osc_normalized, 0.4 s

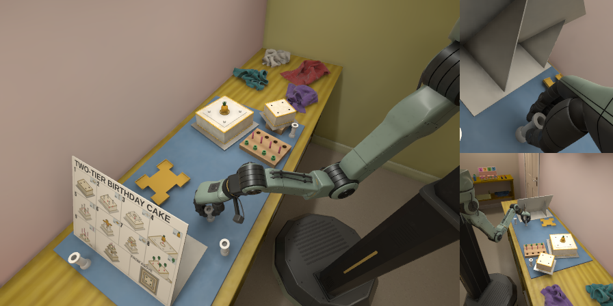R 190 601 69, 2 3 -100, 57 82 4, 11, tips 19 40 148, 32 69 150, 8 70 149, -13 49 78. Base. Camera -168 654 790, 62 -23 -75, -35 -94 -1

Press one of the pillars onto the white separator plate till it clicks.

[0.077, -0.025, 0.263, -0.001, 0.000, -0.014, 1.00, -0.002, 0.018, -0.002, -0.004, -0.015, 0.000, -0.001, -0.013, 0.000, 0.000, 0.000, -0.021, 0.000, 0.000, 0.000]
